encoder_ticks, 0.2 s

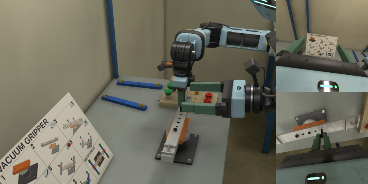R joints 118 18 -84 91 -87 97 -96, 499 -40 177, 0 0 -100, -17 -99 0, 11. L joints 23 79 38 139 56 -53 -140, 472 370 437, 99 -15 -8, -16 -98 -9, 110. Torso joints 416. Base. Camera 487 1050 825, 14 -86 -48, -99 -14 -5
3394,2248,1095,3088,1053,3152,956,11,2314,2950,2484,3624,2681,1440,450,110,416,0,0,2048

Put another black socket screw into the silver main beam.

3389,2247,1092,3086,1048,3148,954,0,2314,2950,2484,3624,2681,1440,450,110,416,0,0,2048
